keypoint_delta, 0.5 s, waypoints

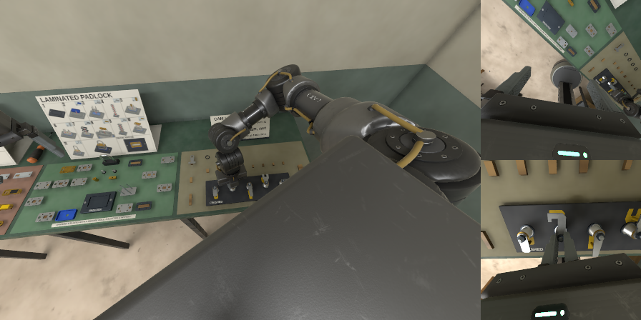R -34 689 310, 0 100 0, 95 0 31, 12. L -477 339 203, 0 100 0, 81 0 58, 110. Head -36 58. Camera 745, 0 85 53, 100 0 0

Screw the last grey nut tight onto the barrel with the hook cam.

R500501501517499525482499473 L500500500500500500500500500 E500500
